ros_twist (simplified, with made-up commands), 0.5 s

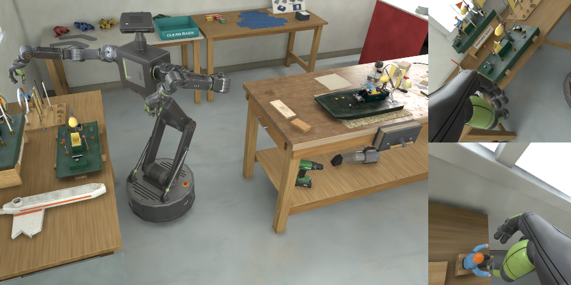R 437 -704 178, 4 2 -100, 47 -88 1, 38, tips 15 20 124, 24 73 125, 7 73 125, -10 41 66, -21 39 60. L 297 361 293, 0 -1 -100, -57 82 -1, 5, tips 15 -37 125, 24 -57 126, 6 -57 125, -10 -40 66, -21 -39 60. Base. Camera 1260 1423 1231, -63 -46 -62, -60 80 1

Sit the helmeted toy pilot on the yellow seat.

right_twist: {linear: {x: -0.001, y: -0.005, z: -0.003}, angular: {x: 0.01, y: 0.00, z: 0.00}}
right_gripper: {position: 0.039}
right_thumb: {thumb_x: 0.000, thumb_y: 0.000, thumb_z: 0.000}
right_index: {index_x: 0.000, index_y: 0.000, index_z: 0.000}
right_middle: {middle_x: 0.000, middle_y: 0.000, middle_z: 0.000}
right_ring: {ring_x: 0.000, ring_y: 0.000, ring_z: 0.000}
right_little: {little_x: 0.000, little_y: 0.000, little_z: 0.000}
left_twist: {linear: {x: -0.001, y: -0.006, z: 0.002}, angular: {x: 0.01, y: 0.00, z: 0.00}}
left_gripper: {position: 0.006}
left_thumb: {thumb_x: 0.000, thumb_y: 0.000, thumb_z: 0.000}
left_index: {index_x: 0.000, index_y: 0.000, index_z: 0.000}
left_middle: {middle_x: 0.000, middle_y: 0.000, middle_z: 0.000}
left_ring: {ring_x: 0.000, ring_y: 0.000, ring_z: 0.000}
left_little: {little_x: 0.000, little_y: 0.000, little_z: 0.000}
cmd_vel: {linear: {x: 0.002, y: 0.011}, angular: {z: 0.029}}
